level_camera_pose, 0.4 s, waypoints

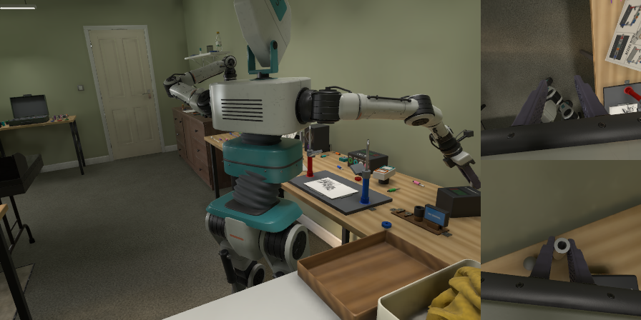R 914 516 1147, 58 81 -7, -11 0 -99, 24. L -55 236 1586, 0 100 0, 92 0 39, 52. Base. Camera 576, -2 29 96, 100 7 0
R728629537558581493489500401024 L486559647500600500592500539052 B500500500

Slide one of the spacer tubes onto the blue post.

R723611537558581491486500401000 L486559646
